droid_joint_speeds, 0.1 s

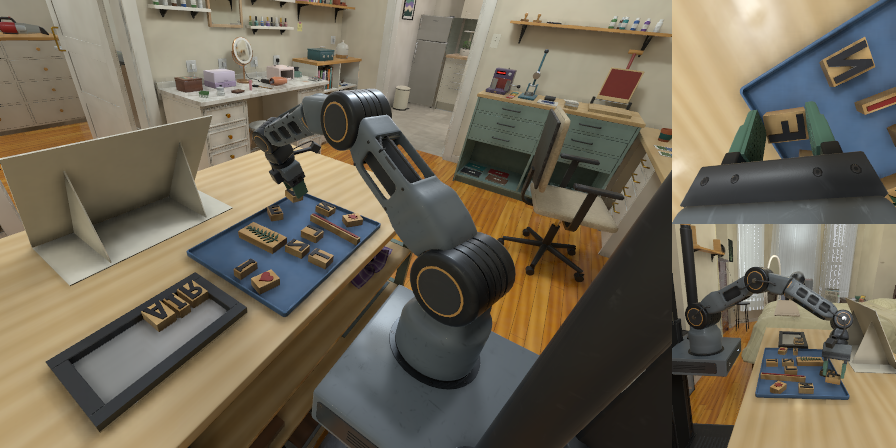R joints 17 53 65 -27 65 -76, 597 -243 903, -12 -40 -91, -95 31 -1, 49. Torso joints 473. Base. Camera 29 413 1351, 45 -71 -55, -81 -58 8

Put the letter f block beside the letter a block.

[-0.14, -0.30, 0.26, 0.04, 0.01, 0.12, 0.59, 0.000, 0.000, 0.000, 0.00]
